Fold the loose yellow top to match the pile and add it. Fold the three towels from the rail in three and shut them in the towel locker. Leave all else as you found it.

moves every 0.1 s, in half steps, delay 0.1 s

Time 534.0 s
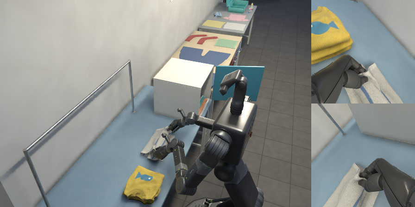C535 R521842635421555473495539592000t515540624i522551626m503548626r488547622l473549609e636815602 L497842580468555578573461557000t515461625i522447626m503449627r487453622l472451609e541814481

R539522482511500524500 L538522480511500524500e564520470
R532512486514500526500 L531512482511500527500e557516474
R526504486514500529500 L526506486514500529500e557512477
R522500488512500528500 L522500488514498529500
R517496491511500527500 L517498491514498526500
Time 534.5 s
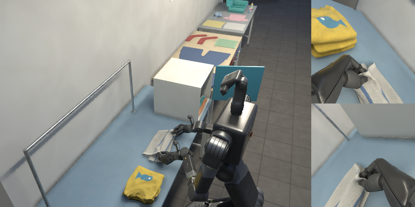C535 R528845632412541477488528595000t515540624i522551626m503548626r488547622l473549609e646815594 L503845577459541582579471554000t515460625i522447627m503449627r487453622l472451609e553817476

R511496494511500521500 L510494493511500521500
R506496497508502515500 L504496496506500514500
R501496499 L500496497503500508500
R500498500502500504500
hold
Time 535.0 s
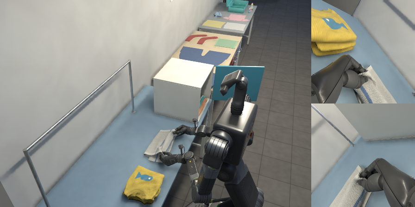C535 R530843631407530479485521597000t515540624i522551626m503548626r488547622l473549609e650816586 L506843576454529584582479553000t515460625i522447627m503449627r487453622l472451609e557818474

R499500501500500500500
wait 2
Rt507544473 Li495530484
Rt505535481i497480490m502492494r500503500l499503500 Lt505465481i496523489m502510493r500497500l499497501
Rt502513494i498497497m501504498r500508500l498509501 Lt502487494i498506497m501498497r500492500l500493501
Rt500494500i499512501m501513501r500512500l499512500 Lt500505499i499491500m500489499r500487500l500485501
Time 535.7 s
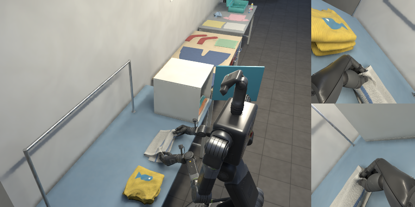C535 R530843631407529479485521597000t515540624i522551626m503548626r488548622l473550609e650816586 L505843576454529584582479553000t515460625i522447627m504449627r487452622l472450609e557818474

Rt501490500i500511499m500513500 Lt500509500i499491499m500490499r501491500l500488500
Rt501489501i500509499m501511500r500508500l501506499 Lt500510500i499491498m500491499r500492500l500493499
Rt500494500i500504499m500504499l501504500 Lt500506501i500496499m500497500r500496500l500497499
Ri500501500r500503500l501503500 Lt500501500i500499500r500497500
Rt500501500i500499500m500499500
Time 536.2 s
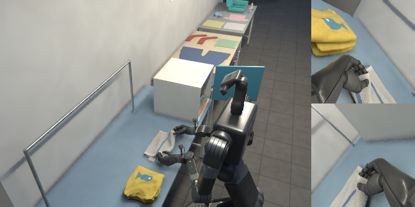C535 R530843631407529479485521597018t515530624i521564625m504564625r488562622l472563609e650815586 L505843576454529584582479553018t515470624i521437625m504437625r487438622l472436609e557818474

Rm500499500 Lt500499500m500501500
Li500501500
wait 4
R496500502 L497500500
R494502503 L496500502
R494500503
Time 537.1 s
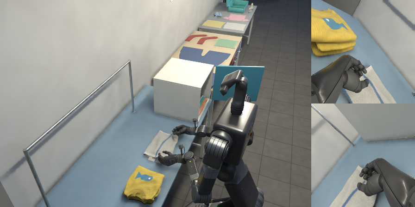C535 R530843631407529479485521597016t515531624i521563625m504563625r488563622l473565609e650816586 L505843576454529584582479553016t515469624i521438625m504438625r488437622l472435609e557818474

L497500503
hold
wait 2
R501500499t500502500i500497500m500497500r500498500l500498500 L500500497r500503500l500503500
R503498497t501500500i500499500m500499500r500500499l499500500 L501500496t500496499i500502500m500501500r500506500l500506500
R503498500t500499500r500501500l500501500 L501498493t500497500i500501500r500504500l500504500
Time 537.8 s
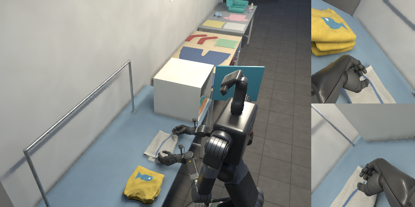C535 R530844631407529479485521597015t515532624i521562625m504562625r488562622l473564609e649816587 L505844577454529584582479553016t515469624i521438625m504438625r488438622l472436609e557818474

R502498504t500499500i500501500m500501500r500501500l500501500 L497498492t500499500m500501500r500499500l500499500
R505498513m500501500 L493498488499500499500t500502500i500499500m500499500r500496500l500496500
R506496517499500499500 L490496482r500496500l500496500e507498484
R508496521 L489494479t500502500i500499500e508498480
R508494521500500497500 L488494478499500499500
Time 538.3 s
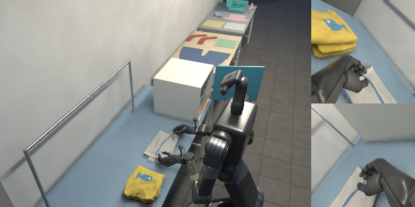C535 R531843633407530479485521597016t515531624i521562625m504562625r488563621l472565609e651815588 L505843574454530584582479553015t515468624i521438625m504438625r488438622l472436609e558818472

R509490522498500496500 L488490478498500496500
R508484521497500494500 L488484478497500494500
R508476518497500492500 L491478480498500493500
R506468514497500492500e515486539 L492470485497500492500
R502458510494502483500 L491460492491498483500
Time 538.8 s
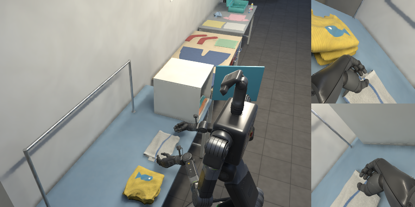C535 R534841638408533479486523596016t515531624i521562625m504562625r488563621l472565609e653813595 L502840569455533583582477553016t515469624i521438625m504437625r487437622l472435609e558817467

R495452506491502475500 L490450499487496476500
R489444503489502471500 L490444505485496472500e478500535
R487444502489502471500 L489442509486498474500e474500542
R486450500492502476500 L490450507488498478500e476500540
R489460500494502483500 L492462506491498483500
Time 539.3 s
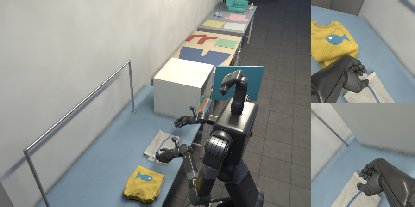C535 R533830640415548477493532595016t515531624i521562625m504562625r488563621l472565609e651810607 L501829568461548578576468557016t515469624i521438625m504437625r487437622l472435609e554817471

R493476499497502489500 L494478503
R499490499498500496500
hold
L499498499500500500500
R499498499
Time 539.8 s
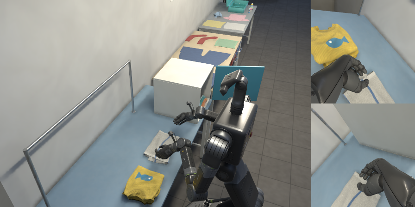C535 R532825640419554477496535594016t515531624i521562625m504562625r488563621l472565609e647810611 L500825569464554576573465559016t515469624i521438625m504437625r487437622l472435609e552817476

hold
R494498500501498499500i500501500m500501500r500501500l500501500 L497500500499502501500i500499500l500499500
R492498500504494496500 L494500500494506503500
R487498502507488493500t500498500i500502500m500502500r500501500l500502500 L489498503490510505500t500502500i500498500m500499500r500498500l500498500
R483498501510484490500m500501500r500501500l500501500 L485498505483514506500i500499500l500499500
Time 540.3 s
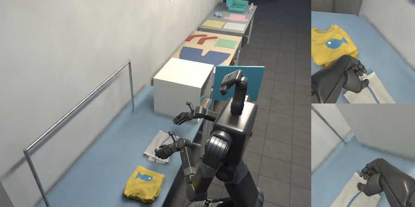C535 R532825640420555475494534594017t515531624i521563625m504563625r488564621l472566609e646809612 L500825569465555576574468558017t515469624i521437625m504437625r487437622l472434609e551817476

R476498502512480487500t500497500i500502500m500502500r500502500l500502500 L482498508480518509500t500503500i500498500m500497500r500497500l500498500
R473498502514476485500 L479500508476522511500m500498500
R473498502515472484500t500498500i500502500m500502500r500503500l500502500 L476500508475522512500t500502500i500498500m500497500r500498500l500498500
R475498501515472484500r500502500 L478500509475524512500e453484503
R475498501517472485500t500498500i500503500m500503500r500502500l500503500 L479500511475524512500t500502500i500497500m500498500r500498500l500497500e455482501
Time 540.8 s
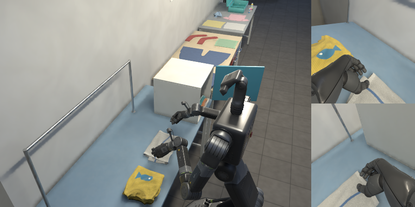C535 R526825640434568467478524594023t515528624i521566625m504566625r488567622l472568609e640804624 L495825571472567569586486549024t515472624i521434625m504434625r487433622l472432609e541814476

R473498502517474485500m500502500l500502500 L479502511475524512500i500498500l500498500e456482503
R472498501517472485500t500497500i500503500m500503500r500502500l500503500 L480502509475522512500t500503500i500497500m500498500r500497500l500497500e462482505
R473500499515474484500r500502500 L480504506473522511500m500498500r500498500
R473500499515472484500t500497500i500502500m500502500r500503500l500503500 L482502508476524511500t500503500i500498500m500497500r500497500l500497500
R474500498515474484500 L483502509476524511500
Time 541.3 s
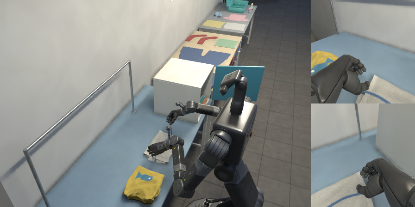C535 R521826641450579464461516591030t515525624i521569625m504569625r487569622l472572609e634800631 L491826573477577559594502534029t515475624i521431625m504431625r487430622l472428609e533810477

R474500498515472484500t500497500i500502500m500502500r500503500l500502500 L483504509475522512500t500503500i500498500m500497500r500498500l500498500
R474502498515472484500m500502500 L483504509475522512500i500498500
R474502498517472485500t500497500i500503500m500503500r500502500l500502500 L483504509475524512500t500503500i500497500m500498500r500498500l500498500
R474502498517474485500 L485504508475524512500
R474502495517474485500t500497500i500503500m500503500r500502500l500503500 L485506508475522512500t501503500i500497500m500498500r500497500l500497500
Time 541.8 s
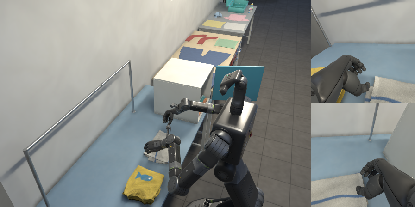C535 R515827641469589466443512581037t515521624i521572625m504573625r487573622l472575609e624796636 L487828576479586546598516513037t514479624i521428625m504427625r487427622l472425609e526806478

R474502495517474485500r500502500 L485506508475522512500m500498500e469478507
R474504495517472485500t500497500i500503500m500503500r500503500l500503500 L486508509476522511500t500503500i500497500m500497500r500497500l500497500e469478507
R473508497517472485500 L488510507478522509500
R473510497517472485500t501497500i500503500m500503500r500503500l500503500 L488514507478520509500t500503500i500497500m500497500r500497500l500497500
R473512494518472487500 L486514509479520511500
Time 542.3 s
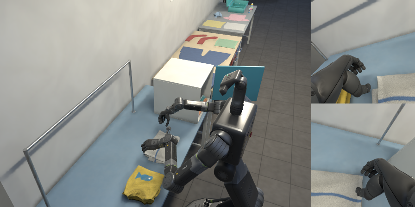C535 R509829641488596473427510568044t514518624i521576625m504576625r487576622l472578609e613792638 L483831577478592532596526491044t515482624i521424625m504424625r487423622l472421609e519802480

R473516494518472487500t500497500i500503500m500503500r500504500l500503500 L489518509479520511500t500503500i500497500m500496500r500497500l500497500
R474520495518472487500 L489520509480520509500
R476522494518472487500t500496500i500503500m500503500r500503500l500504500 L490524507480518509500t500504500i500497500m500497500r500496500l500497500
R479524494519472485500r500502500 L490526507480518509500r500497500
R483528492515476487500i500502500m500502500r500502500 L495530506480516509500i500498500m500498500l500497500
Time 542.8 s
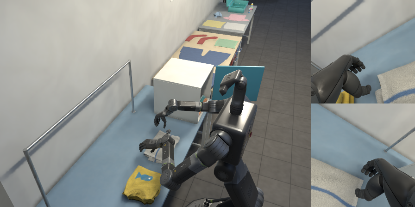C535 R503835640506599488413511548053t515513624i521581625m504581625r487581622l472584609e601789637 L480837579474595518590530469053t515487624i521419625m504419625r487418622l472417609e516798483

R487532496511482488500 L496534504486514506500r500499500
R491536497505488491500t500499500 L497536500493508504500l500499500
R494538497503494494500 L499540499497504503500e504502504
R497536497500498497500 L501538499
R500530497500500497500 L500530500
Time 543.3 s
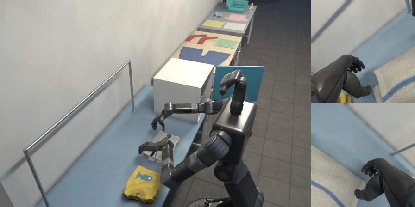C535 R501843640513599494410515540055t515511624i521582625m504582625r487583622l472585609e596789635 L479846580472595513587531461055t515488624i521418625m504418625r487417622l472415609e516799484

R500520497 L501520499
hold
R501500499
hold
L501498499
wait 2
R504496498
L503496497
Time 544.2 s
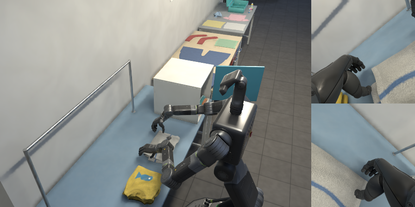C535 R501847640515599494410516540055t515511624i521582625m504582625r487583622l472585609e595790633 L479849580472595513587531461055t515488624i521418625m504418625r487417622l472415609e517799485

R504496498
hold
L501498499
hold
L501500499
L501504499
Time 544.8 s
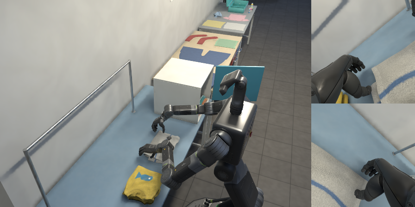C535 R501847640515599494410516541055t515511624i521582625m504582625r487583622l472585609e595790633 L479849580472595513587531461055t515488624i521418625m504418625r487417622l472415609e517799485

L503510500
L503512500
L503514500
L501514499
L501512499
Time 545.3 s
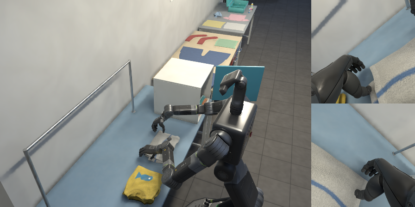C535 R501847640515599494410516541055t515511624i521582625m504582625r487583622l472585609e595790633 L479852580472595513587531461055t515488624i521418625m504418625r487417622l472415609e518800485

hold
L501502499
hold
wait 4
L499500499
hold
